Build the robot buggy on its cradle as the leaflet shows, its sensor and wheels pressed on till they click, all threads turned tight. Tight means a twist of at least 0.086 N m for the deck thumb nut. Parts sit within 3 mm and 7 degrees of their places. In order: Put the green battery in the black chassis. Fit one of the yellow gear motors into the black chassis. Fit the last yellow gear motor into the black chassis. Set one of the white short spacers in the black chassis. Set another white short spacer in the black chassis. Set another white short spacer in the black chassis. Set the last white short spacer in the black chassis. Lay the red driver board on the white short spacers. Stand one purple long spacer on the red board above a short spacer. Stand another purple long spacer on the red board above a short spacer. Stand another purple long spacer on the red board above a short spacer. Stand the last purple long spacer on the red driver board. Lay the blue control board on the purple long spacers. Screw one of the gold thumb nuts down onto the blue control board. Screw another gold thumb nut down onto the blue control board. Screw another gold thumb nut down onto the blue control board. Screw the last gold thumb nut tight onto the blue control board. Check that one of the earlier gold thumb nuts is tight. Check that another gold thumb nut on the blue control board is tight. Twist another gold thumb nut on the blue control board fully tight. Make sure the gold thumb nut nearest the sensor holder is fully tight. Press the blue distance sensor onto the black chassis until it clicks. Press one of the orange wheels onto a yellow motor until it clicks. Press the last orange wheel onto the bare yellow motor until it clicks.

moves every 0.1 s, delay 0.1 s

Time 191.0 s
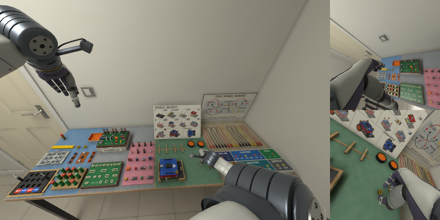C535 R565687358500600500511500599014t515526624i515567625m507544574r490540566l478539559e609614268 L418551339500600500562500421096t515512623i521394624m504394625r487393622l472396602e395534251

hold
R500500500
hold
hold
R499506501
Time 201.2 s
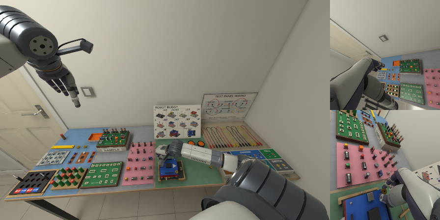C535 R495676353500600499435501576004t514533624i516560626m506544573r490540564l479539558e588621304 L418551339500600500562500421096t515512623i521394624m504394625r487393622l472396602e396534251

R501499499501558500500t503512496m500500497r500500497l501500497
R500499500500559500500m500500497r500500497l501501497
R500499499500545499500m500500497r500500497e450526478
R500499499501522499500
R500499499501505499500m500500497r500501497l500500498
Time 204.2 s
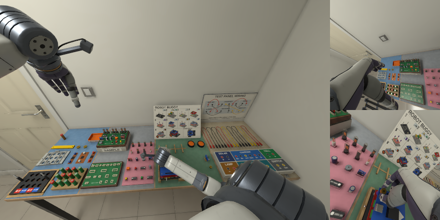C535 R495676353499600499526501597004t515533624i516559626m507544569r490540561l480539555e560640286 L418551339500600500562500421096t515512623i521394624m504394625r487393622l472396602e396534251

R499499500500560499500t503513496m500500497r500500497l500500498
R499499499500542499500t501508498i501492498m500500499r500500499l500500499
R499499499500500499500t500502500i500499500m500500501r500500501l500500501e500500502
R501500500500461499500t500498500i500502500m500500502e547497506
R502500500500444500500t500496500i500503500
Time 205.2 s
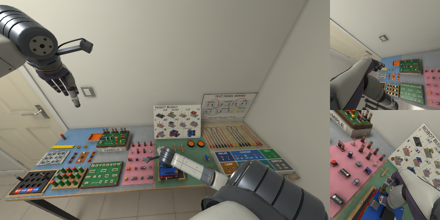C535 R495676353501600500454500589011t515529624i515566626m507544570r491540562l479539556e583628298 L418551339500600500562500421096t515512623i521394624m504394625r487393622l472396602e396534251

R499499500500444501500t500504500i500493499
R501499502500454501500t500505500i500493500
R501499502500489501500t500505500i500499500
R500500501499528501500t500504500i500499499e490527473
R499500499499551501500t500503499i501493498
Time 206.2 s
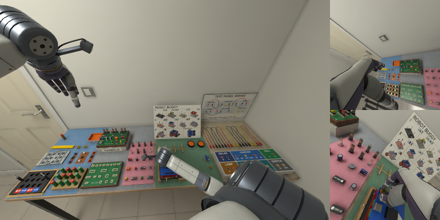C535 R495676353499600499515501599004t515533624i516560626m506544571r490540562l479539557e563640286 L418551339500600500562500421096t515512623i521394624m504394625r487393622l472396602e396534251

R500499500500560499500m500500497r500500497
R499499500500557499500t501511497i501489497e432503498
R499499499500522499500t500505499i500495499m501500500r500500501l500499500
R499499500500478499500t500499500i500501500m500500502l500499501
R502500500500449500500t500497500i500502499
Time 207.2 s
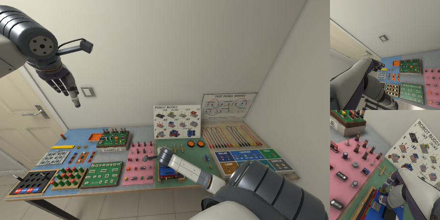C535 R495676353501600500464500593012t516528625i516565626m506544571r490540562l479539556e579631295 L418551339500600500562500421096t515512623i521394624m504394625r487393622l472396602e396534251

R500499499500442501500t499506500i500494500r500500504l500500503
R501499500499445501500t499506500i500493500
R501499502500469501500t499505500i500498499
R501500502500510501500t500501500i501496499
R499500499500540501500t500506498i501491498
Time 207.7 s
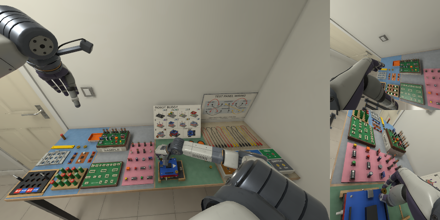C536 R495676353501600500417500556005t515533625i516562626m506543574r490540566l479539559e591615309 L418551339500600500562500421096t515512623i521394624m504394625r487393622l472396602e396534251

R500500499500554501500t502511496i502487496m500500497r500500497l500500498
R500500501500559500500t503514495i502483494l501500497
R500500502500560500500m500500497r500500497e441544460
R500499501501554500500i502485495m500500497r500500497l501501497
R500499500501532499500m500500497r500500497
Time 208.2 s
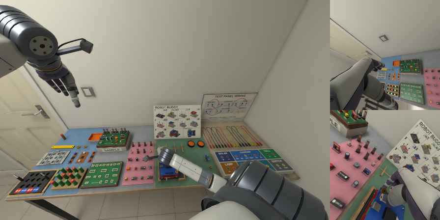C535 R495676353499600500499500600003t515534624i515560626m506544570r490540562l479539556e569637288 L418551339500600500562500421096t515512623i521394624m504394625r487393622l472396602e396534251

R500499500500513499500m500500497r500500497l500500498
R501499500m500500497r500500497l500500498
hold
Rm500500497r500501498l500501498
R500499500500516500500
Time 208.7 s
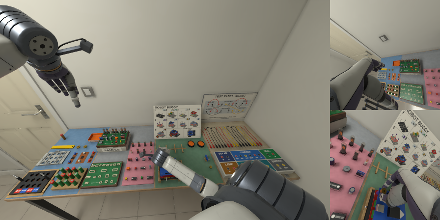C535 R495676353500600500511500599003t515534624i515560626m506544566r490540558l479540553e564639287 L418551339500600500562500421096t515512623i521394624m504394625r487393622l472396602e396534251

R500499500500539500500m500500497r500501498l500501498e453510492
R500499500500555500500
R500499500500558499500t501512496i502487496m500501499
R500499499500525499500t500506498i501494498
R500499499500480499500t500499500i500501500m500500501r500500501l500500501e524499503
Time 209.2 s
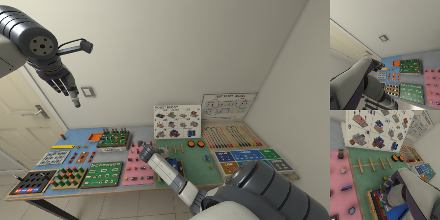C535 R495676353499600500574500568004t515533624i515560626m507545563r490541556l478541551e540642283 L418552339500600500562500421096t515512623i521394624m504394625r487393622l472396602e397534251

R502500500500450500500t501497500i500502500
R502499500500441500500t500496500i499504500
R501500499500439500500t499496500i499505500m500500502r500499502l500500502e573481518
R499500499500439500500t499497500i500503500r500498503
R498500499500439501500t499499500i500501499m500499507r500499505l501497504
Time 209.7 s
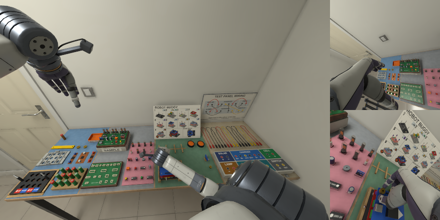C535 R495676354501600500487500599012t516528625i515566626m507544566r491540559l478541553e572636291 L418551339500600500562500421096t515512623i521394624m504394625r487393622l472396602e395534251

R498500499500439501500t499504500i500495499m500499509r499500507l501498506
R500499499500441501500t499506500i500493500
R501499499499444501500i500495500
R501499500499466502500t500505500i501497500l500500501e518461535
R501500500500505502500t500501500
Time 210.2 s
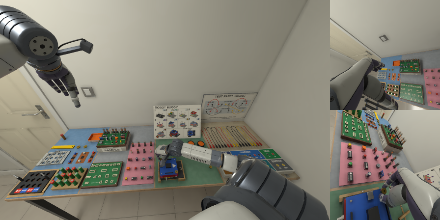C535 R494676353501600500414501551005t515532625i515562626m507543575r490540566l479539559e591613312 L418551339500600500562500421096t515512623i521394624m504394625r487393622l472396602e395534251

R499500498500536501500t500505498i501492498m500500499
R500500498500552500500t501510496i502487496m500500497r500500497l501501498
R501500500500558500500t502513496i502485495
R501499500501559500500m500500497l501500497
R500499500501560500500m500500497r500500497l500500498
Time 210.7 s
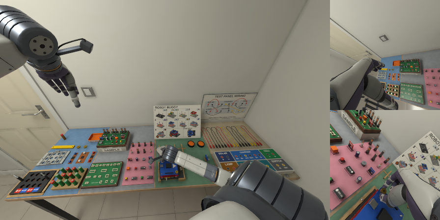C535 R495676353499600500480500598004t514533624i516560626m507543572r490540563l479540557e575634292 L418551339500600500562500421096t515512623i521394624m504394625r487393622l472396602e396534251

R499499500500559499500t503513496m500500497l500500498e430527477
R499499500500560499500m500500497r500500497l500500498
R499499500500559499500
R499499499500548499500t502509497i502491497m500500498l500500499e442502498
R499499499500508499500t500503499i500497499m500500501r500500501l500500501
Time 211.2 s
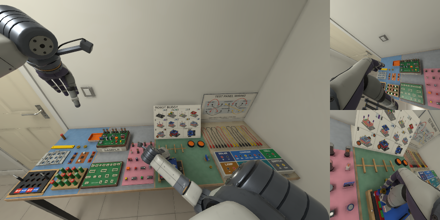C535 R495676353499600500572501569004t515533624i516560626m507544568r490540560l478540554e541642283 L418551339500600500562500421096t515512623i521394624m504394625r487393622l472396602e396534251

R500499500500467499500t500498500i500501500
R502499500500445500500t500496500i500503500e566494507
R501499500500440500500t500495500i500504500
R500500500500440500500e572477521
R499500500500441501500t499499500m500500502r500500501l500500501
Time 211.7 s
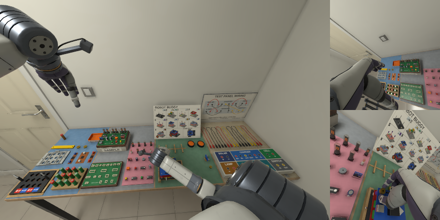C535 R494676353501600500498500600011t515528624i516564626m507544569r490540561l478540555e568637289 L418551339500600500562500421096t515512623i521394624m504394625r487393622l472396602e395534251

R499500500500441501500t500501500r500500502l500500502
R499500499500440501500t500506500i500493499m499500505r500500505l501499504
R500499499499443501500
R501499501499450501500i500494500
R501499501499481501500t500504500i500500499
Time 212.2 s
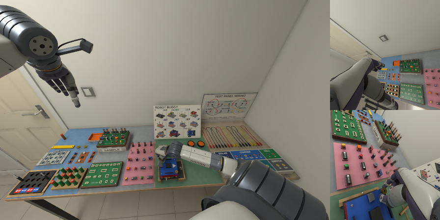C535 R494676353501600500415501553005t515533624i515562626m506544574r490540566l479539560e591614311 L418551339500600500562500421096t515512623i521394624m504394625r487393622l472396602e396534251

R500500501500520501500t500499500i500497499
R499500498500546501500t501505499i501493498m500500499r500501499l500501499
R500499499500556501500t503510497i502488497m500500497r500500497l500500498
R501499501500559500500t503513496i503485496l501500497e450548456
R500500501500560500500m500500497r500500497l501500497
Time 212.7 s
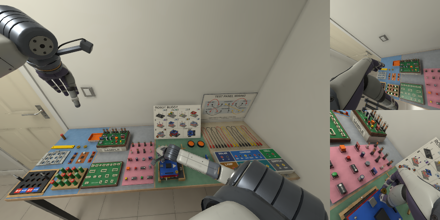C535 R495676353499600499467501595004t515534624i516561626m506544572r490540564l479539558e579631295 L418551339500600500562500421096t515512623i521394624m504394625r487393622l472396602e396534251

R500500501501560499500i502486495m500500497r500500497e432532472
R499499500501561499500m500500497r500500497l501500497
R499499500500561499500t502513496m500500497r500500497
R499499500500560499500i501488496m500500497r500500497l500500498e427506495
R499499499500534499500t501507498i501494498m500500499r500500499
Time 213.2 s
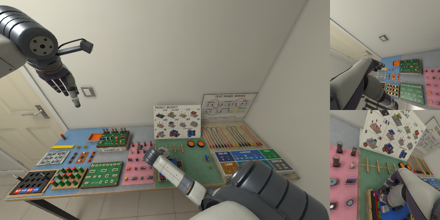C535 R495676353499600500566501575004t515533624i516559626m506544568r490540559l479539554e544642284 L418551339500600500562500421096t515512623i521394624m504394625r487393622l472396602e396534251

R499499500500491499500t500499500i501500500m500500502r500500502l500500501
R501500500500456500500t500497500i500502500m500500502r500500502
R502499499500443500500t500495500i500503500e570491509
R501500499500441500500i500503500
R500500500500440500500t500498500i500502500
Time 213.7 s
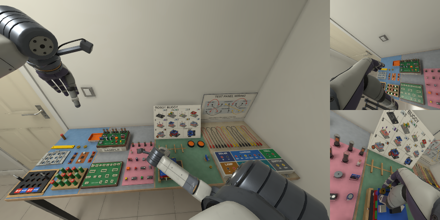C535 R495676353501600500511500599010t515528624i517563626m506544569r490539561l479539555e564639288 L418551339500600500562500421096t515512623i521394624m504394625r487393622l472396602e395534251

R498500501500441501500i499502500m500500501r500500501l500500501e566464532
R499499500500440501500m500500502r500500502l500500502
R500499500499443501500t500506500i500494500m500499505r500501505l500500505
R500499500499446501500t500505500i500494500l500500504
R500499502499460502500t500505500i500493499
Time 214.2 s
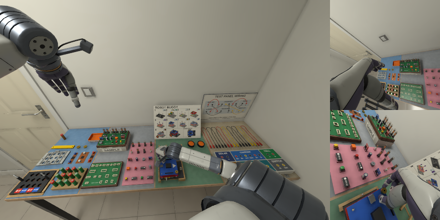C535 R494676353501600500420501561006t515532624i516563627m506543574r490540565l479539559e590617309 L418551339500600500562500421096t515512623i521394624m504394625r487393622l472396602e395534251

R500500502499496501500t500504500i500498499
R500500500500530501500t499500500i501495499
R500499499500550501500t500506498i501491498m500500499r500500499l500500499
R500499500500557501500t503510497i502486496m500500497r500500497l501500497
R500500501500560500500t503513496i502484495
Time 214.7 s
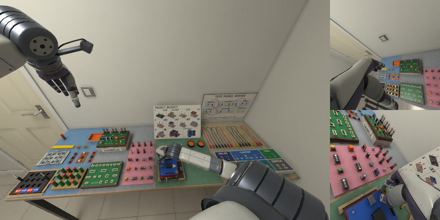C535 R495676353499600499454500589004t514533624i516561626m506543573r490540565l479539558e583628298 L418551339500600500562500421096t515512623i521394624m504394625r487393622l472396602e396534251

R500500501500559499500m500500497r500500497l501501497
R500499500500542499500i502485495m500500497r500500497l501500497e453523480
R500499499501520499500m500500497l500500498
Rm500500497r500500497l500500498
R501500500500501500500
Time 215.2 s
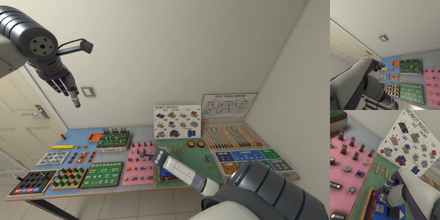C535 R495676353500600500510500600003t515533624i515560626m506544569r491540560l479539554e566638288 L418552339500600500562500421096t515512623i521394624m504394625r487393622l472396602e396534251

Rm500500497r499500497l500501498
hold
R500499500500509500500m500500497r500501498l500501498
R500499500500530500500
R500500500500550500500m500501498l500501499e439512490
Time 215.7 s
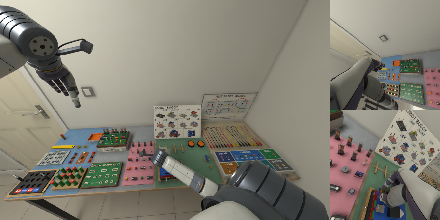C535 R495676353499600500527500596004t516533624i516559626m506544565r490541557l479541552e559640286 L418551339500600500562500421096t515512623i521394624m504394625r487393622l472396602e396534251

R499499500500558500500m500501498r499501499
R499499499500542499500t500508498i501492498m500500499r500501499
R499500499500499499500t500502500i500499500m500499501r500500501
R501500500500461499500t501498500i500502500r500499501l500499500e547498504
R503500499500443500500t501496500i500503499
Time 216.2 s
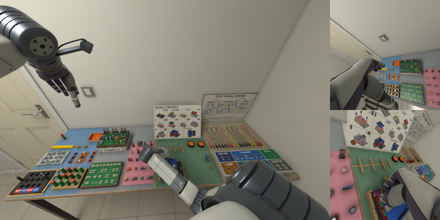C535 R495676353500600500554499584006t516532625i515561627m506544564r490541557l478541551e550642284 L418552339500600500562500421096t515512623i521394624m504394625r487393622l472396602e397534251

R502500500500441500500t499494499i499506499m500500502r500500501l500499501
R500500500500440500500i499505499m500500505r500498503l501498503e571475523
R498499500500440501500t499499500i500502500m500500504r500499506l501499505
R498499500499439501500
R499499500499441501500t499505500i500495500m500500506r500501505l500500505
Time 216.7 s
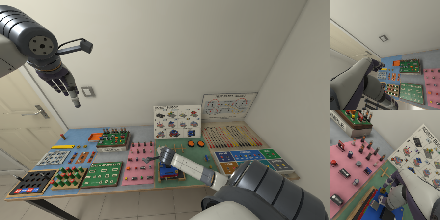C535 R495676353501600500454500589013t516528624i515566626m507543569r490540563l479539556e582628298 L418551339500600500562500421096t515512623i521394624m504394625r487393622l472396602e396534251

R500499500500444501500t499505500i500494500
R501499500500454502500t499505500i500494500
R501499501500487501500t500504500i500499500
R500500501499524501500t500504500
R499500499499547501500t500502500i501495499
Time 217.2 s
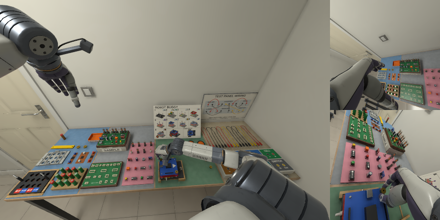C536 R495676353501600500421501562005t514533625i515562626m507543574r490540566l478539559e590616308 L418551339500600500562500421096t515512623i521394624m504394625r487393622l472396602e396534251

R500499500500556501500t502506498i502490497m500500498r500500499l500500499
R500499500501560500500t503511496i502485495m500500497r500500497l501500497e449548456
R500500501501560499500t503512496i502484495m500500497
R499499501500560499500m500500497r500500497l501501497
R500499500500561500500i502487496m500500497r500500497l501501498e427524480
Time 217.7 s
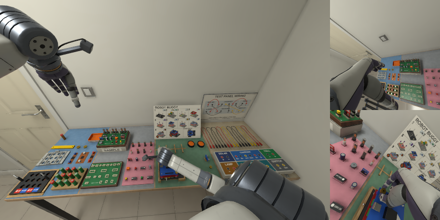C535 R495676353499600499511501599004t515533624i516559625m507544571r490540563l479539556e565639288 L418551339500600500562500421096t515512623i521394624m504394625r487393622l472396602e396534251

R499499500500560499500m500500497l500501498
R499499500500560499500i502488496r500500498
R499499500500531499500t501506498i501494498
R499499500501486499500t500499500i500501500m500500502r500500501l500500501e516499502
R501499500501453499500t500497500i500502500m500500502
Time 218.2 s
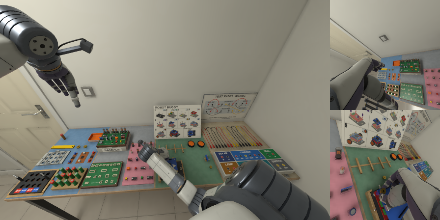C535 R495676353500600500565500576005t515532624i515561626m507544569r491540560l479540554e545642284 L418552339500600500562500421096t515512623i521394624m504394625r487393622l472396602e397534251

R502499500500442500500t500496500i500504500e570490511
R501500500500440501500
R499500500500440501500i500503500e571472525
R498500500500441501500m500500502r500500502l500500502
R499500500499440500500t500502500i500498500m499500504r500500504l500499504
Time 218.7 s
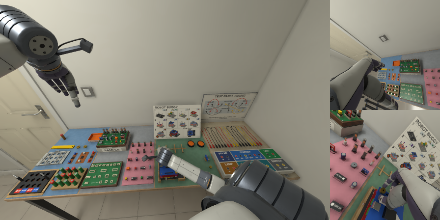C535 R495676353501600500467500595011t515529624i516565626m507544571r491540562l479540556e579631295 L418551339500600500562500421096t515512623i521394624m504394625r487393622l472396602e396534251

R499499500499443501500t500505500i500494500r500500504
R500499501499446501500
R501499502500463502500t500504500i500498499m500500501
R501499502500500501500t500504500i500499499
R500499500500532501500t500501499i501494498
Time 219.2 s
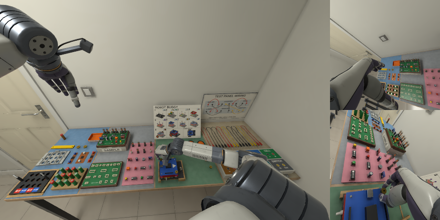C536 R495676353501600500416501554005t515533625i515563626m506544574r491540566l479539559e591613311 L418551339500600500562500421096t515512623i521394624m504394625r487393622l472396602e396534251

R499499499500551501500t500506498i502489498m500500498r500500499l500500499
R500499501500557501500t501511497i502484496m500500497r500500497l501500497e459550455
R500500501500561500500t502513496m500500497
R500500501500561499500t503512496i502486495m500500497r500500497l501501497
R500499501500561499500m500500497r499500497e430530474
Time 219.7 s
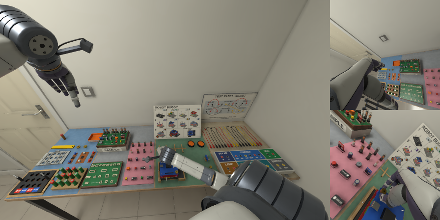C535 R495676353499600499497501600004t515533624i516560626m506544571r491540563l479539556e570637290 L418551339500600500562500421096t515512623i521394624m504394625r487393622l472396602e396534251

R500499500500560499500m500500497l500500498
R500499500500561499500t502513496m500500497r500500497l500500498
R500499499500555499500t501511497i501490497e435504496
R499499499500518499500t500504499i500496499m500500501r500501500l500501500
R499499500500474499500t500499500i500501500r500500502l500500501
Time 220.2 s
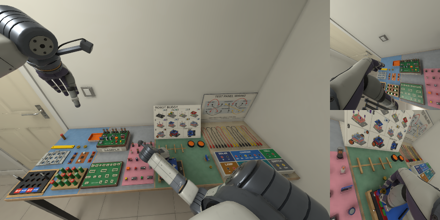C535 R495676353499600500572501570004t515533624i515560626m506544568r490540559l479540553e542642284 L418551339500600500562500421096t515512623i521394624m504394625r487393622l472396602e396534251

R502500500501448500500t500497500i500502500e562494506
R502499499501441500500t500496500i500503500
R501500499500441500500
R499500500500441500500e569469528
R498500501500440501500t499500500
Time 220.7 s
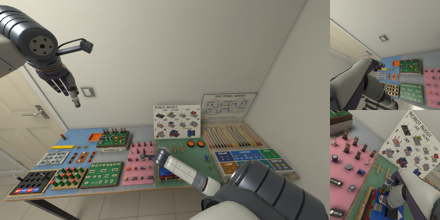C535 R495676353501600500482500598010t515529624i515564626m506544569r490540561l479540555e574634293 L418551339500600500562500421096t515512623i521394624m504394625r487393622l472396602e395534251

R499499500499441501500t500505500i501493499m500499505r500500505l500499505
R500499500499443501500
R501499500499446501500t500504500i500498499m500500504
R500499501500474502500t500504500e510478519
R500499502500515501500t500503499i500493498e494520479
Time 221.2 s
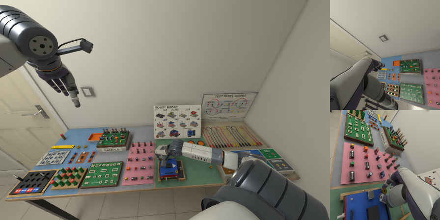C536 R495676353501600501413500550005t515533625i516562626m506544574r490540566l478539559e591613312 L418551339500600500562500421096t515512623i521394624m504394625r487393622l472396602e396534251

R500500499499544501500t501508497i502489497m500500497r500500498l501501498
R500499500500557501500t502513496i502485496r500500497
R500499501501560500500m500500497l501500497
R500500501500561499500m500500497r500500497l500500498
R500500501500550499500m500500497r500500497l500500498
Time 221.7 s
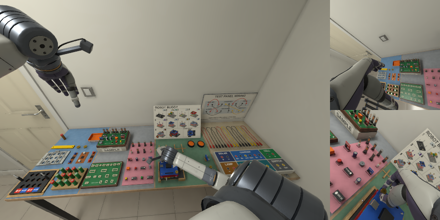C535 R495676353499600500485500599004t514534624i515560626m506544571r490540563l479539556e572636289 L418551339500600500562500421096t515512623i521394624m504394625r487393622l472396602e396534251

R500499500500528500500m500500497r500500497l500500498
R501499500501510500500m500500497r500500497l500501498
hold
Rt503512496m500500497r500501497l500501498
R500500500500503499500
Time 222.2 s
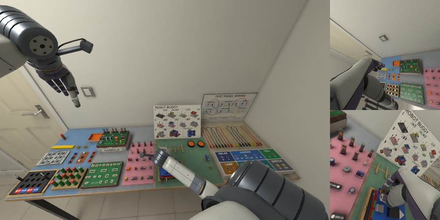C535 R495676353499600500510500599004t515533624i515560626m507544566r491540559l479541553e563640285 L418551339500600500562500421096t515512623i521394624m504394625r487393622l472396602e396534251

R500500500499521499500m500500497l500501498
R500500500499543500500t501512496r499501499l500501498e448510492
R499500500500557500500
R499499499500554499500t500510497i502490497m500501499
R499499499500516499500t500504499i500496499l500500501
